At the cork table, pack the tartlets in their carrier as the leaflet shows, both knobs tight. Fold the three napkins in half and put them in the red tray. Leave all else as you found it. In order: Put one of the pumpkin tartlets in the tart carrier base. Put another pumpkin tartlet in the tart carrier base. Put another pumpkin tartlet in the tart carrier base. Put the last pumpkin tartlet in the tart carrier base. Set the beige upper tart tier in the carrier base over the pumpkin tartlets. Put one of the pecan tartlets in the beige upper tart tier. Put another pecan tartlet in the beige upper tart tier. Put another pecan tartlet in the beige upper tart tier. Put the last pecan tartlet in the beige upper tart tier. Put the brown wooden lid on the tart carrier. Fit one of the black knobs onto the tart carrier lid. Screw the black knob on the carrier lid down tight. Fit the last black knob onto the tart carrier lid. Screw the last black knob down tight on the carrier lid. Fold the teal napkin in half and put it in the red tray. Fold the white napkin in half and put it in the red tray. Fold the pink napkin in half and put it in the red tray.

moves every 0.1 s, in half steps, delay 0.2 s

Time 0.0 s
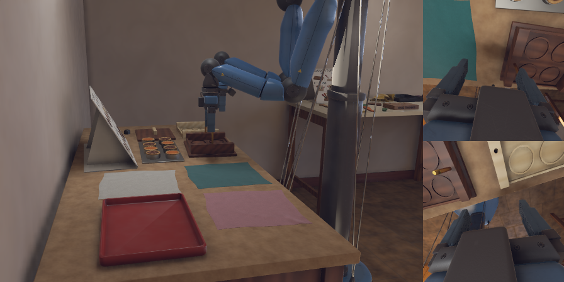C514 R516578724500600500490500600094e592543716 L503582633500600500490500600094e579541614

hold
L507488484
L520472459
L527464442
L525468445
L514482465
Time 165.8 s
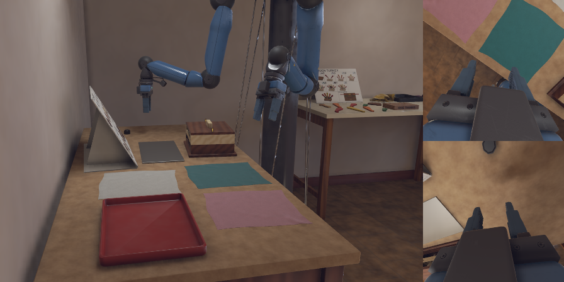C514 R424585744500600499500501600046e502542735 L550564590476590463438515577064e604543673

R473508503
R455514505
R442518507
R435520509
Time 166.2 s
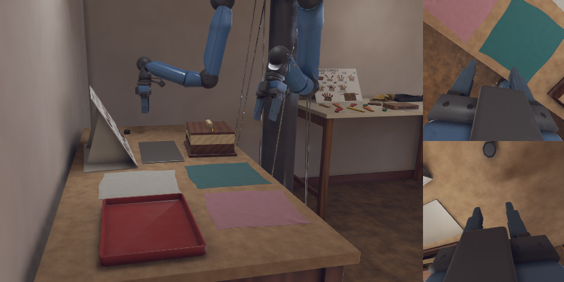C514 R422586744500600499500501600046e500542735 L550564590476590463438515577064e604543673

R435522509
R442528507
R449536505
R462550503501502501500
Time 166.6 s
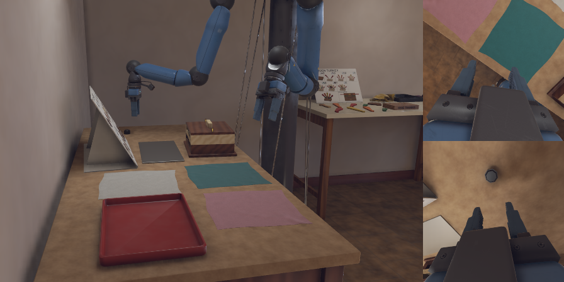C514 R408590746500600499500501600046e487538737 L550564590476590463438515577064e604543673

R476556500
R487548499
R493534499
R497516500
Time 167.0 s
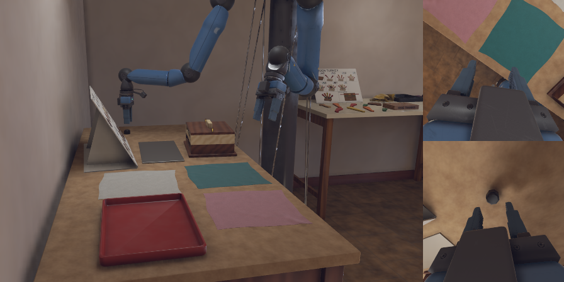C514 R399601746500600500501500600046e478535738 L550564590476590463438515577064e604543673

R500504500
hold
hold
R500508500
R500516500
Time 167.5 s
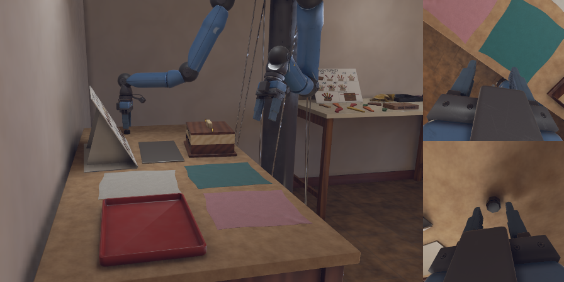C514 R398606746500600500501500600046e477534738 L550564590476590463438515577064e604543673

R500522500500498500500
R500524500
R500522500
R500518500
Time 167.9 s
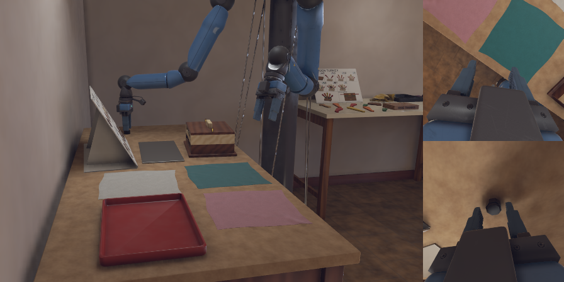C514 R398609746500600500500500600046e476534738 L550564590476590463438515577064e604543673

R500510500
hold
hold
R500498500500500500460
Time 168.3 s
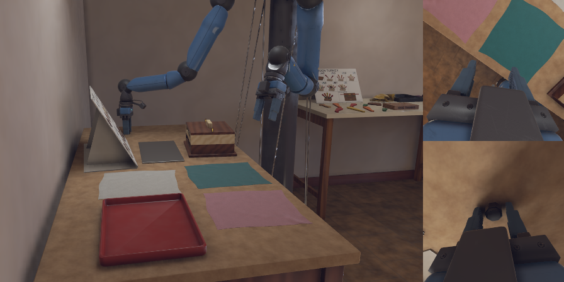C514 R398613746500600500500500600046e475534738 L550564590476590463438515577064e604543673

R500500500500500500460
R500500500500500500460
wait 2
R500498500500500500469
hold
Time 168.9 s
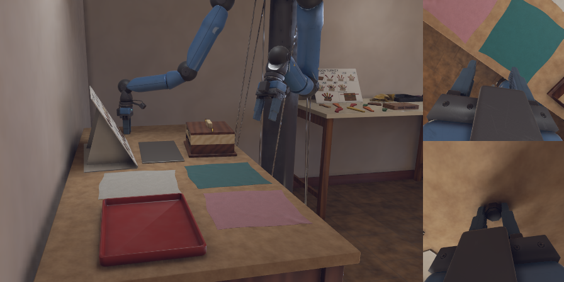C514 R398613746500600500500500600028e475534738 L550564590476590463438515577064e604543673

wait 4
R500488500
R500474500
R503462500
R504456498
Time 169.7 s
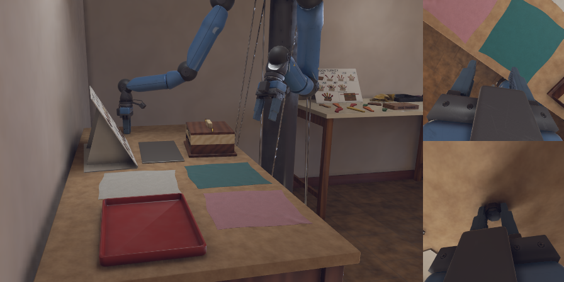C514 R398612746500600500500500600028e475534738 L550564590476590463438515577064e604543673

R511450491
R519446482
R534452469500496500500
R549460455500492500500
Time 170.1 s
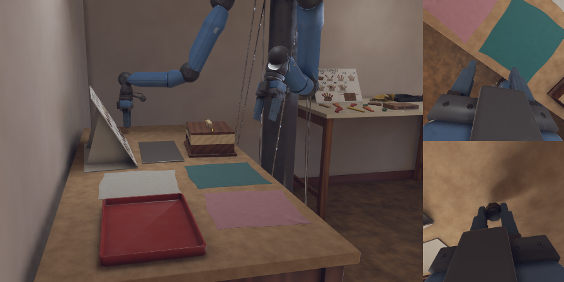C514 R399602745500600500500500600028e479535737 L550564590476590463438515577064e604543673

R561468445499492499500
R568472440500490497500
R571472437501490499500
R571472435500490500500
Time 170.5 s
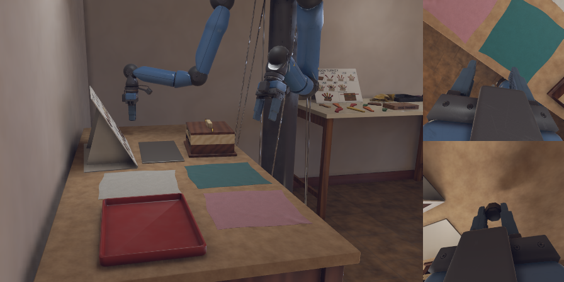C514 R409593736499600500495500600028e489539734 L550564590476590463438515577064e604543673

R571474435499490499500
R571474435499490499500
R569472436499490499500
R571474435499490499500
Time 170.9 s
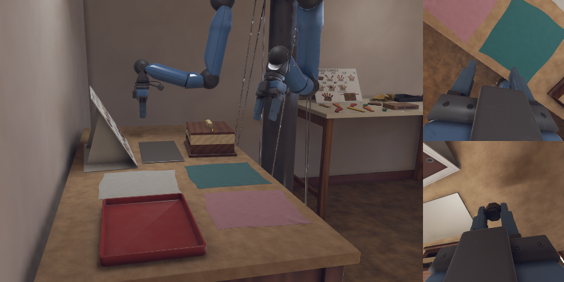C514 R425587722500600501488499599028e503542732 L550564590476590463438515577064e604543673

R571478435499490499500
R572482433499488499500
R571488432499488499500
R570494429499490499500
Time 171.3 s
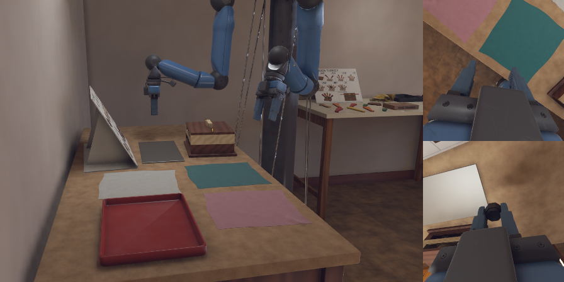C514 R440581708500600500480500598028e514543733 L550564590476590463438515577064e604543673

R569498428499490499500
R569500428499490499500
R569502428499490499500
R569502428499490499500
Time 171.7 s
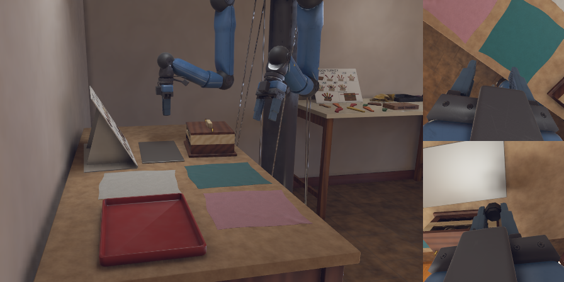C514 R456579693500600500472500596028e519543736 L550564590476590463438515577064e604543673

R570500426499490499500
R570500426499490499500
R569502428499490499500
R569502428499490499500
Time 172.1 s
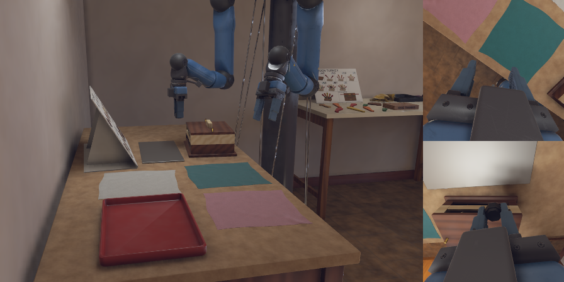C514 R471579678500600500465500594028e519543738 L550564590476590463438515577064e604543673

R565500432499490499500
R560500438499492499500
R551500444
R546502450500498500500
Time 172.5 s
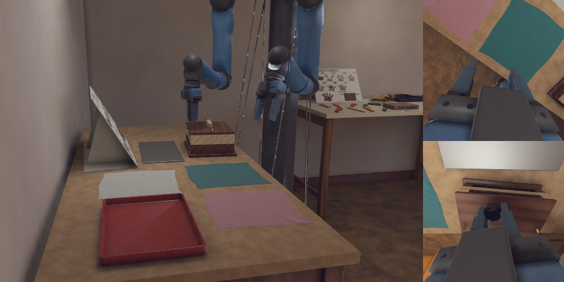C514 R486579663500600500458500591028e516543733 L550564590476590463438515577064e604543673

R540500456
R534500463
R527500473
R522500479
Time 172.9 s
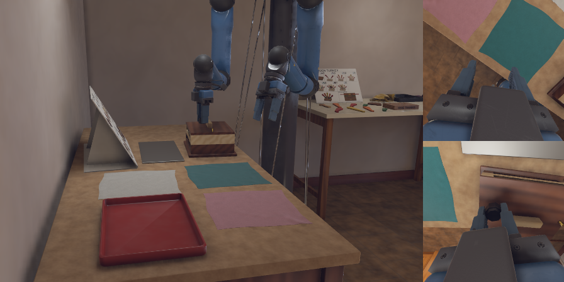C514 R497579652499600500456499590028e514543726 L550564590476590463438515577064e604543673

R511500488
hold
R500498500
hold
